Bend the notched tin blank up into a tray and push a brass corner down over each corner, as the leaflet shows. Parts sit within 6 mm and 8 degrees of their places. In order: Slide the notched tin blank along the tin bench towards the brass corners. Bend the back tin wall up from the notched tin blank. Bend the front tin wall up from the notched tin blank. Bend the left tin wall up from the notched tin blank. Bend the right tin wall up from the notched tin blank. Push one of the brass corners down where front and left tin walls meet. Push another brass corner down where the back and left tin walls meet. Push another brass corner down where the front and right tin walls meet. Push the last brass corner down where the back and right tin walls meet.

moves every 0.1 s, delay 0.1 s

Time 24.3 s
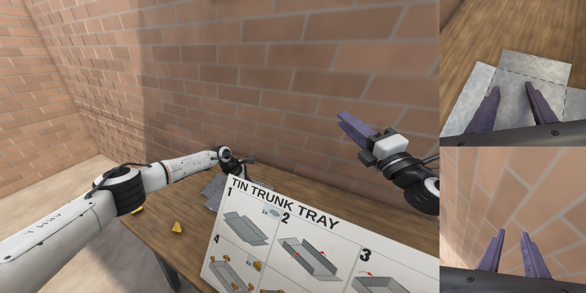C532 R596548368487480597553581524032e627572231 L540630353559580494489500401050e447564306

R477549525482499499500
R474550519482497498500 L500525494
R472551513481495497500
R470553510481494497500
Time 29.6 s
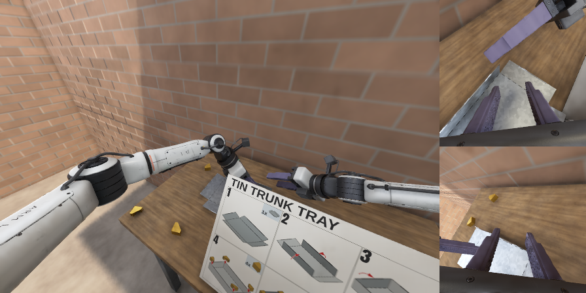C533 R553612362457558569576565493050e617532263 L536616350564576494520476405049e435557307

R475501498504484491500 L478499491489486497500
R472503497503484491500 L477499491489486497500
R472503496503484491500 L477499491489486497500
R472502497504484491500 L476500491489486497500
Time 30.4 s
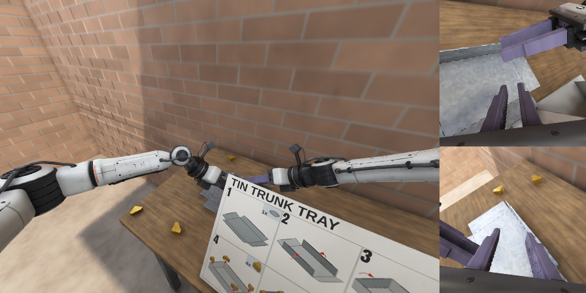C533 R530612360444565552583539540050e598520276 L516613342574568501552445435020e405558299

R473503497503485491500 L477500491489486497500
R473503497504485491500e475496510 L476500491490486497500
R475504496504484491500e478500509 L476499492489486497500
R477506497504484491500e478501508 L477500492489486497500
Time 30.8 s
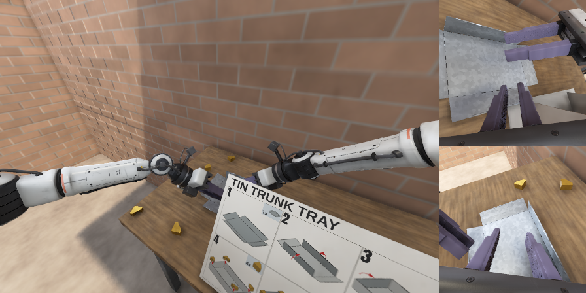C533 R518613358442570541575525561050e585517281 L506613338576565507561433459020e393557292

R481511497504485491500e479505508 L478502492489486497500
R486515497504485491500e482509508 L480504493489486497500
R493520498504485491500e486514508 L485508495489486497500
R497524498503485491500e488518508 L489514497489486497500
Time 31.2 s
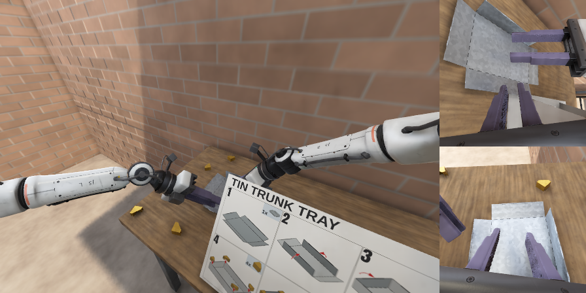C533 R509618357444576532560511579050e576519285 L496614335577563513564425485020e384555284

R500527499503486492500e491521507 L494520499489486497500
R500526499503489494500e497522505 L498523500490487497500
R500519498e501515502 L500525500494491498500
R500511497501499499500e502508501 L500525500497496499500
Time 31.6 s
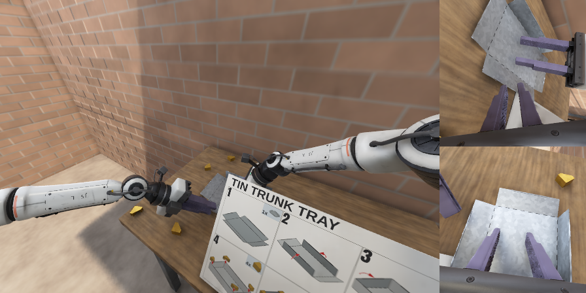C533 R509629356448582524543501590050e572528288 L493622334576562519561421512020e382556282

R500510495e503507501 L499516500
R500514493e503508501
R500517492e502509501
R499519491e501510501
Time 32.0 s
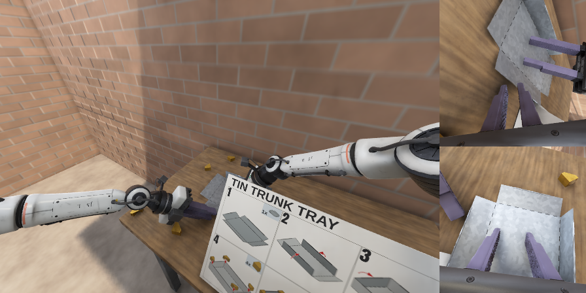C532 R509631356447581526543499590049e574530288 L493628334576561521559421516020e383560282

hold
hold
hold
L504502508
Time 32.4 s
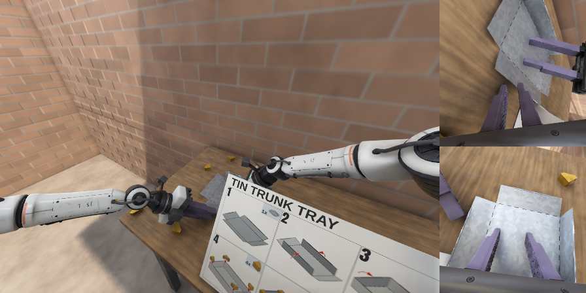C532 R509630356447580526543499590049e576531288 L493628335576561521559421516020e383559283

L508502513
L508500511
L504496507
L506490510
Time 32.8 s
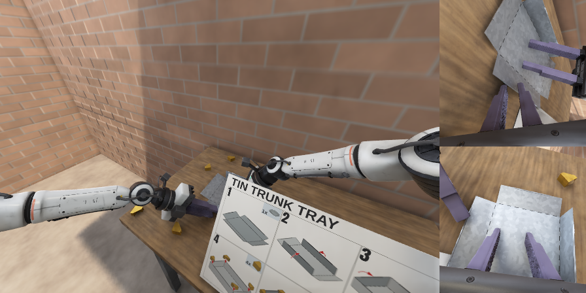C532 R509630357447580526543499590049e576531288 L494628337576562520560422516021e385560285

R499519491 L508482514
L510478519
L511480520503499498500
L510485520
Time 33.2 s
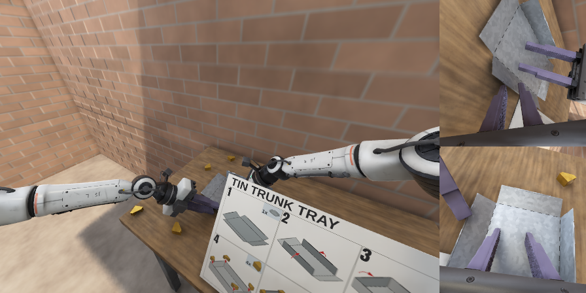C532 R509630357447580527543499590049e576531288 L496624339575563518561423517022e386558286

L509489518e508497508
L508492517e507497507
L508494516
L506496513
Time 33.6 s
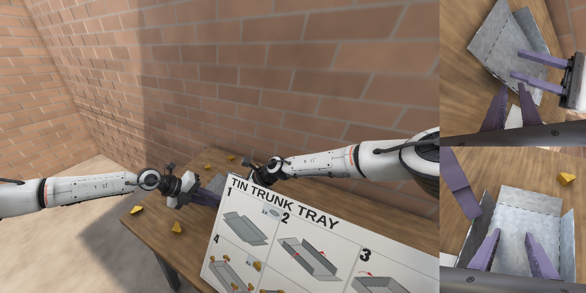C532 R509630357447580527543499590048e576531288 L498621344575563519561422517021e389557289

hold
hold
L504497511
L505497512
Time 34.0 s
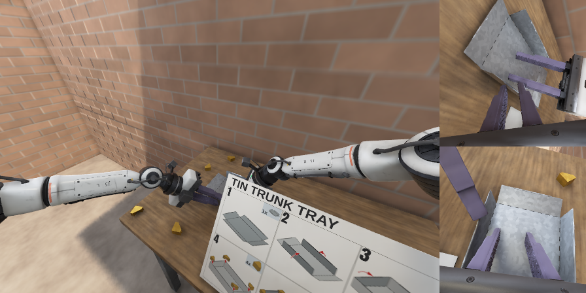C532 R509630357447580527543499590048e576531288 L499621345575563519560422517021e390557290

L505497512
hold
hold
hold
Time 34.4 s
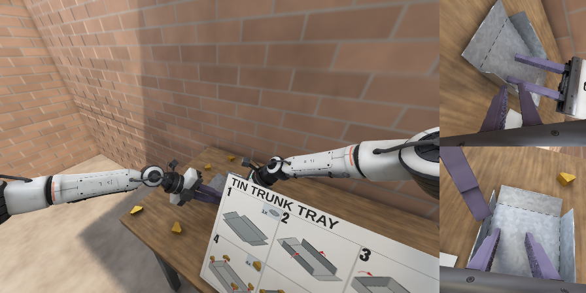C532 R509630357447580527543499590048e576531288 L500621346575563519560422517021e391557291

L499496502
R498517491 L496492499503500499500
R499508493 L493482504507504500500
R497497497e500497499 L490474515512507502500
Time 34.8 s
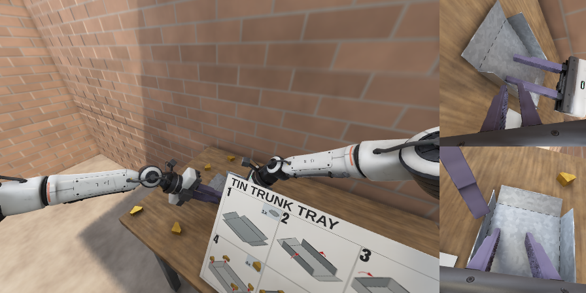C532 R509630357447580526543499590049e576531288 L499619345576562520560421516020e389556289

R487489508e493502502 L484481530514508503500
R477486519500501499500e482508505 L479494541514508503500
R478500517e481518506 L477503545514509502500
R487513511500501500500e488522504 L478507543515509502500
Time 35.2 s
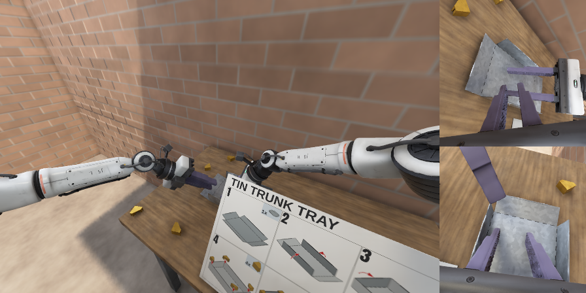C532 R503626359448582524542500591050e572532288 L492611357576561524564423493020e388556289

R495514504e496517502 L484519531515508503500
R498509499e500509501 L491531518514507503500
R499509497e502507500 L496535508510505502500
R498513496e502509500 L498531503505502501500
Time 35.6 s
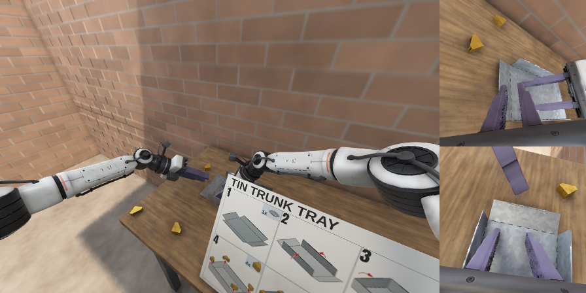C532 R500631362448582525543500590050e569539289 L484620371577558526564429469020e394565291

R498515495 L499518501
R498517494 L500506501
R498518494
hold
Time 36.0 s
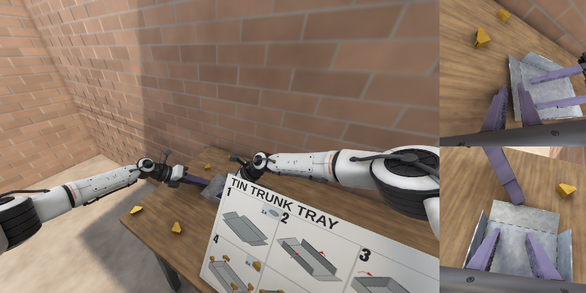C532 R500630363447581526544500590050e570540290 L484627372577557528563431464020e396569290

hold
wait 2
L499503502
L499504503
hold
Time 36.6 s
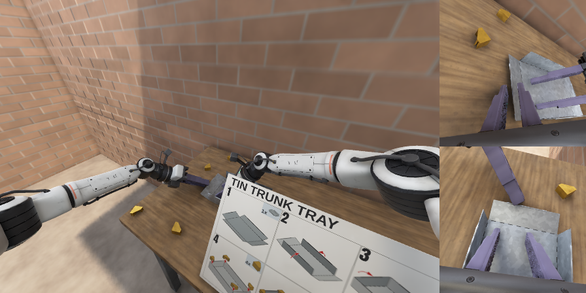C532 R500630363447581526544500590050e571540290 L484627372577557528563431464020e396569291

hold
L505503497
L510503492
L510501493
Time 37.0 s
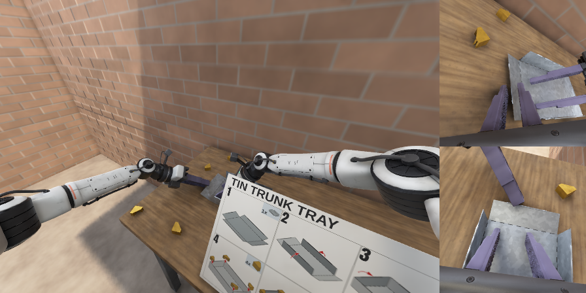C532 R500630363447581526544500590050e571540290 L485627371577557528564432465020e396569290

L506497498
L509490497
L513484495
L516483493
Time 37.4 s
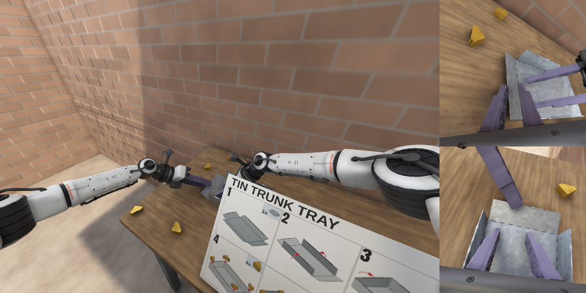C532 R500630362447581526544500590050e571540289 L487625369576558529565433465022e395568290

L518488491
L519492491499501498500
L517495491
L516497492
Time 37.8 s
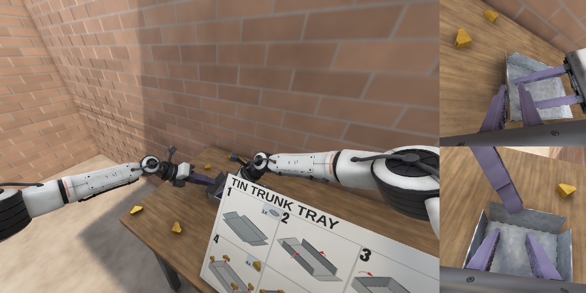C532 R500630363447581526544500590050e571540290 L491621367576558529565432465022e394564291

L515500492
L512501494
hold
hold
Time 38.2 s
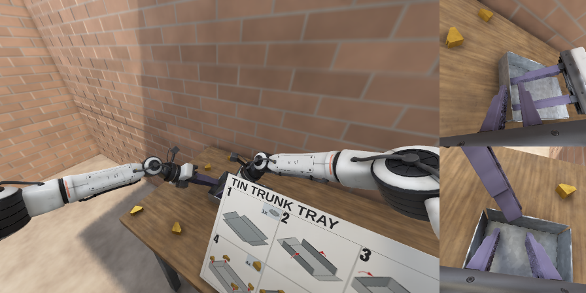C532 R500630363447581526544500590050e571540290 L494620365576558529565432465021e394564291

hold
L507503497
hold
L506502498
L502501501
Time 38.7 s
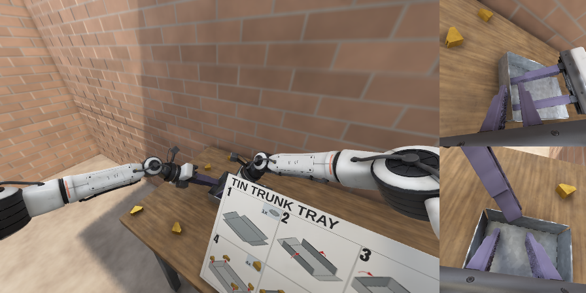C532 R500630363447581526544500590050e571540290 L494620365576558529565432465021e394564291

R498516495 L497499503
R499507496 L496498504
R500494497498500499500
R500477497493504501500
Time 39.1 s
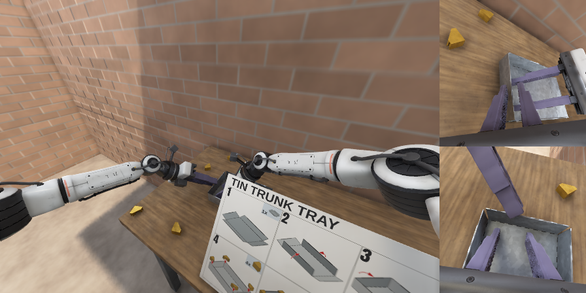C533 R500630362448582525543500590050e571540289 L493619366577557528564431465020e394564290

R502462498489508505470 L501498499501501500500
R508466494487510506500 L502488498504506503500
R517477490486511506500 L505480497507512505530
R526488485486510507500 L514483496509515505500
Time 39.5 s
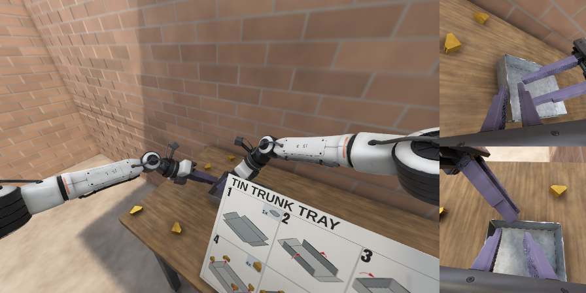C533 R503617359445582518554518582031e573532288 L494615365577558525563435458020e394563291

R533496482487510507500 L522492493509515506500
R537499481487510506500 L528498492509515506500
R537499479486510506500 L530501491509515505500
R537500479486510507500 L531503491509515505500
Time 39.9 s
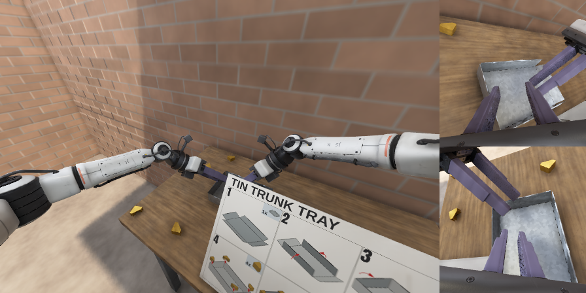C533 R517614351439579511563540567020e587530284 L504612362577562515555447435050e400561296

R537500480486510507500 L531503491509514506500
R537500480486510506500e532511482 L531502491509514506500
R536499480486510506500 L531502491509515505500
R537499481486510506500 L530503491509515506500
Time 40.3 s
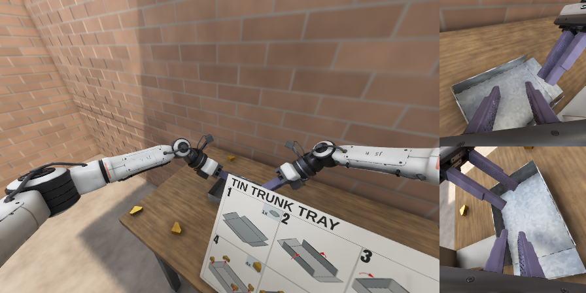C533 R534614342433574505567558545020e602532276 L518613358574567507542462418050e412561301

R536500481486510506500 L530503491509514506500
R533502482486510506500 L530502492509514505500
R529506484486510507500e517517485 L529504492509515505500
R520518490486510507500 L525507493510515506500
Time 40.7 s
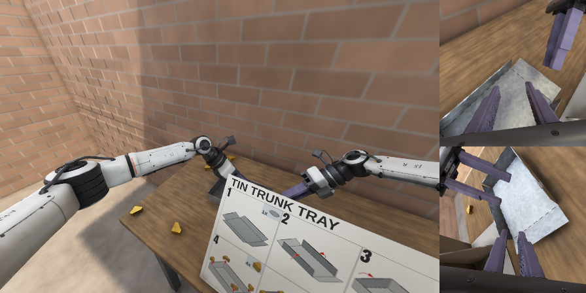C533 R549614334426567501566572520020e612536268 L532615354569573500524477406050e426560306

R510529495487510506500 L521512494510514506500
R502532498492506503500 L513519496509514505500
R500528500497503501500 L506526498508514505500
R499516500 L501530499507513505500
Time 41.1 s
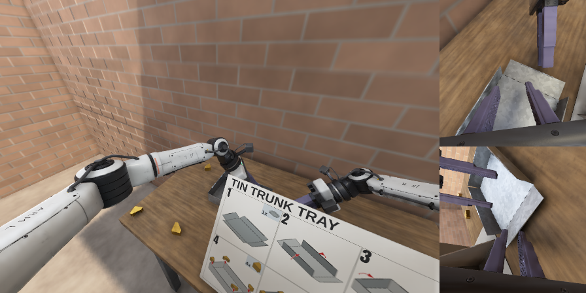C533 R553626332421562500562579501020e613546267 L539621352562579496503493400050e439559307

R500505500500500500500 L500529499506510504500
L499521499504505502500
L499512499
L498512498
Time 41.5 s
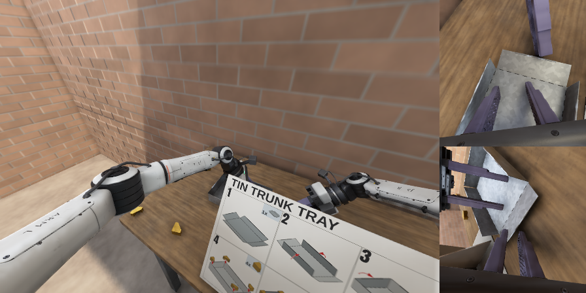C532 R553629332421561500561579500020e612549268 L540631352558581495491500400050e446563306

L498516497
L498518496
L498520496
R501502501 L498521496
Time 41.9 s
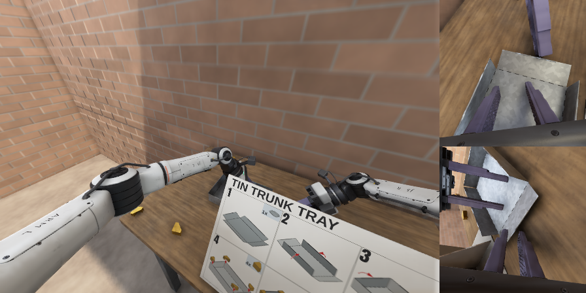C532 R554629332421562501562579500020e613549268 L540631352559581495491500400050e445564306

hold
hold
R495502504
R489501507
R489499507
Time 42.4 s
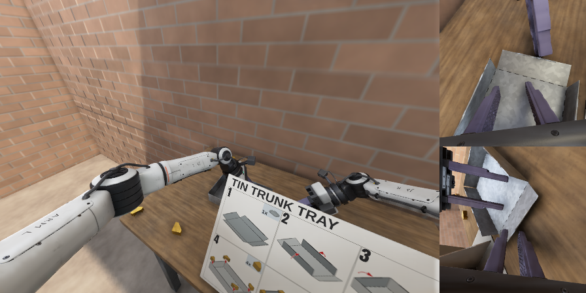C532 R553629333421562501562579500020e612549268 L540631352559580495491500400050e445564306

R494496506
R491490507
R488483510
R485481511
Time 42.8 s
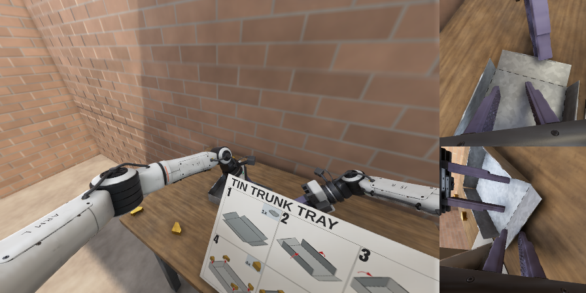C532 R551628334422563500563578499022e611548269 L540631352559580495491500400050e445564306

R485485511
R485489511
R486491510
R486494510
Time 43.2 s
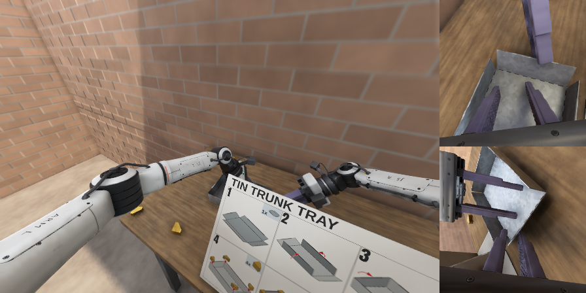C532 R546622336422563500563578499021e609546271 L540631352559580495491500400050e445564306

R487496509
hold
hold
hold
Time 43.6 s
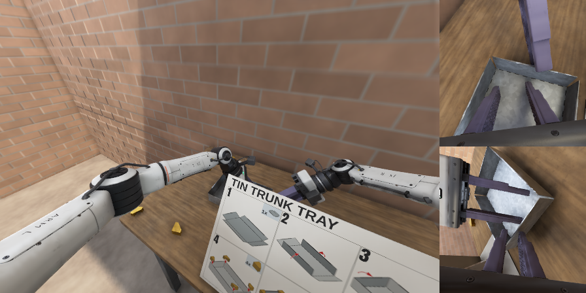C532 R543621338422563500563578500021e608546273 L540631352559580495491500400050e445564306

R495499505
R494499505
hold
R496498504
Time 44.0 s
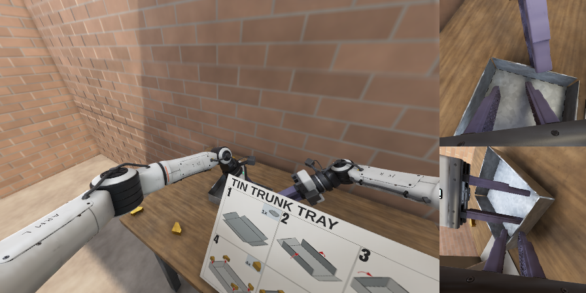C532 R543621339422563500563578500021e607546273 L540631352559580495491500400050e445564306

R501497501
R505493499e505492496 L498519496
R508481499 L498509497
R509470500 L498496499
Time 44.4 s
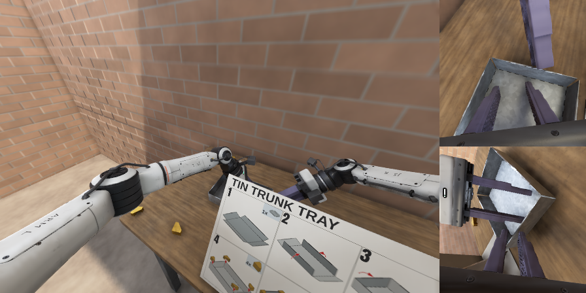C532 R544619337421562500562579500020e609544272 L540630352559580495491500400050e445564306

R516468501 L497476499
R522473500 L494458500501499500522
R516485500 L481465495501497499500
R505496500 L468481491500495498500e450489499
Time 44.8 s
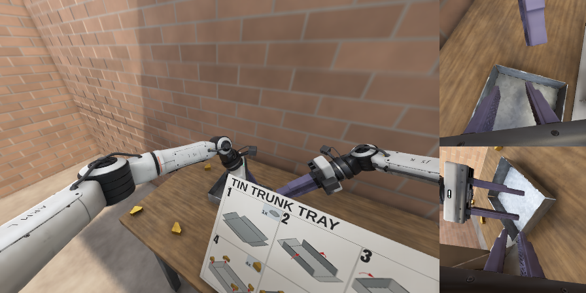C533 R551606337421562501562579500020e612537268 L537619351558582496492501400050e441558307

L457493489500492496500e440495493
L452498486500491495500e437500486
L451500484500491495500e439500480
L451500484500491496500
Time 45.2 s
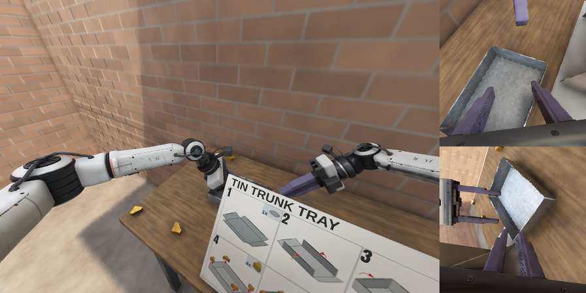C533 R552605337421562500562579500020e613537267 L518615345562578505505502400072e415555304

L452501483500491496500
R500501500 L452501482501490495500
L452500482501489495500
L452500481501488495500
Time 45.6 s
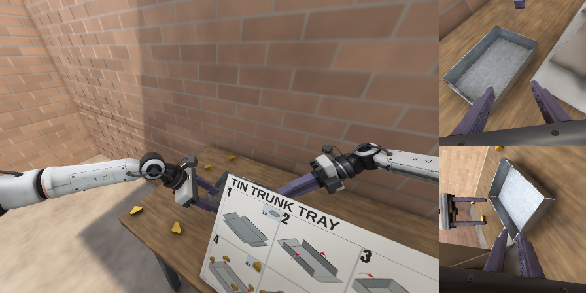C533 R552605337421561500561579500020e613537267 L496615337566573517521503402072e390554290

L453501480501488494500
L454501479501487493500
L455501477501486494500
L459504477501487494500
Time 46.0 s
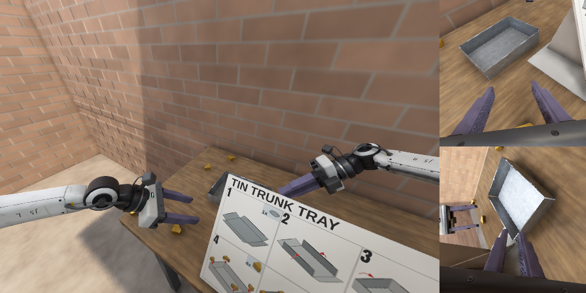C533 R552606337421561500561579500020e613537267 L475615328568566532541502409072e371551268

L473517485500490495500
L488529493500493497500
L497522498
L499508499500499500500
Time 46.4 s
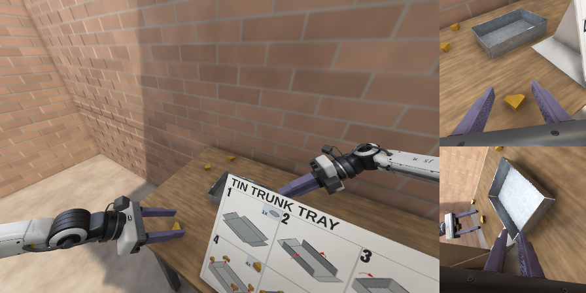C533 R552606337421562500562579500020e613537267 L465623322567562542553500415072e365548254

hold
L500500500
hold
L501501501
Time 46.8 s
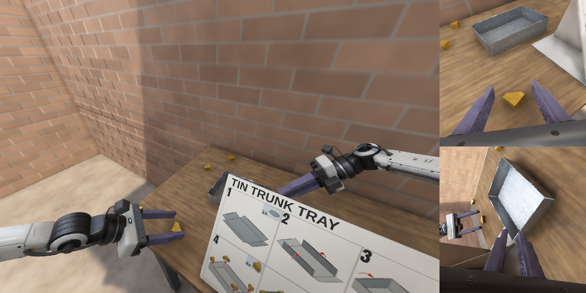C533 R552606337421562500562579500020e613537267 L464624322566562542554500416072e365549254

L500507501
L500512501500501500500
L500509501
hold
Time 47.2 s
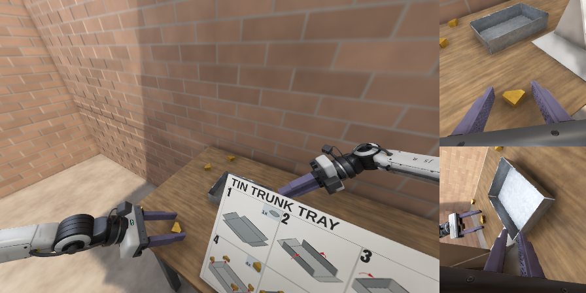C533 R552606337421562500562579500020e613537267 L465627323567562542553500415072e366550255

hold
L500500500500500500460
L500501500500500500460
L500501500500500500460
hold
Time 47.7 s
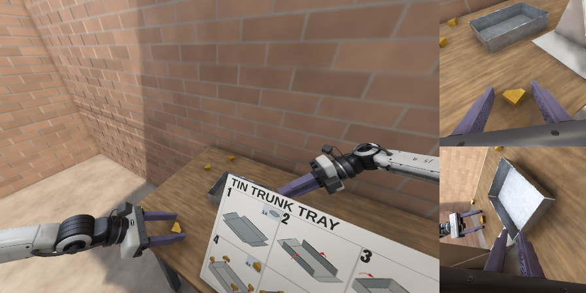C533 R552606337421562500562579500020e613537267 L465628323567561542553500415069e366550256

L500500500500500500460
L500500500500500500490
L500498501500500500490
L503487505500503500490
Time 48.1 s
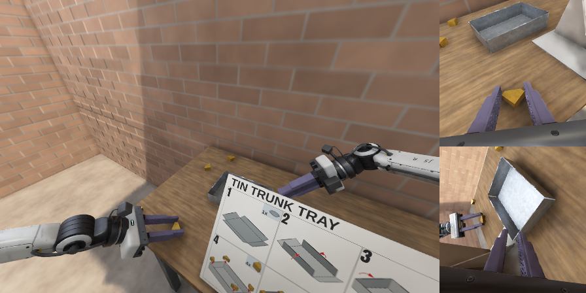C533 R552606337421562500562579500020e613537267 L465628323567561542553500415044e366550256

L508475509500506500500
L516475517500507500500
L526482528500508500500e514505532
L532488535500509500500e521507542
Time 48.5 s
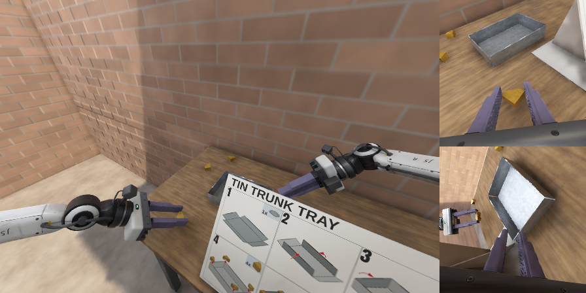C532 R552606337421562500562579500020e613537268 L470619329570562536545500411044e367549259

L532489537500508500500
L532489537500508500500
L532489537501508500500
L528494532501507500500
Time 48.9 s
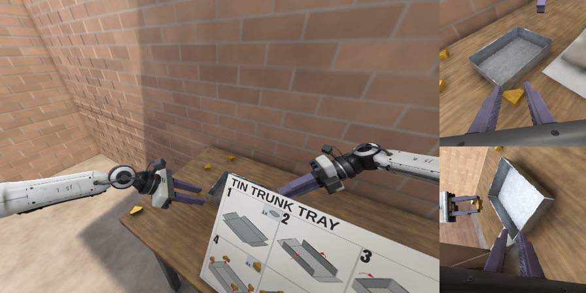C533 R552606337421562500562579500020e613537267 L485614345575562525532500405044e378553278

L520502524500505500500
L511505514
hold
L500500500501500500500
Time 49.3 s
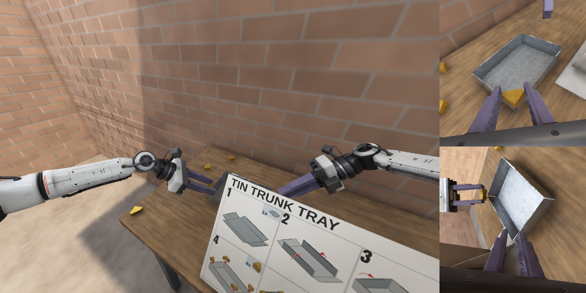C533 R552606337421562500562579500020e613537267 L492614354576562520526500403044e389557288

hold
hold
L500505500500501500500
L500512499500502500500
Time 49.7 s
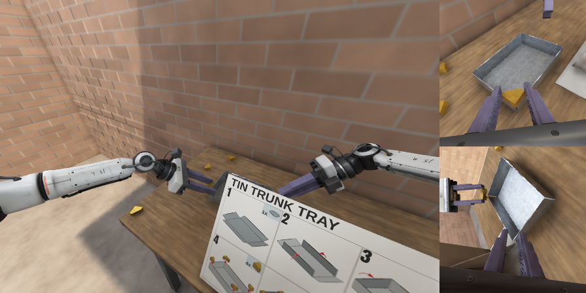C533 R552606337421562500562579500020e613537267 L492614354576562520526500403044e389557288

L500515499500502500500
L500514500
L499513500
L499511498
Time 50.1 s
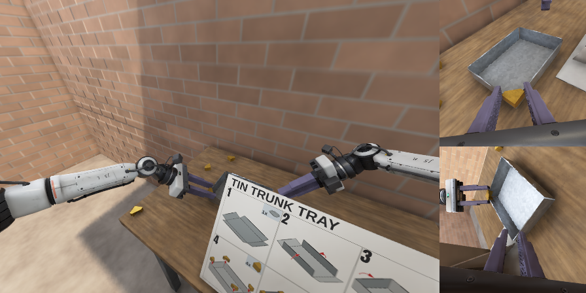C533 R552606337421562500562579500020e613537267 L492620354577561519523500403044e390561288

L498511497
L498511497
hold
hold
L499506498
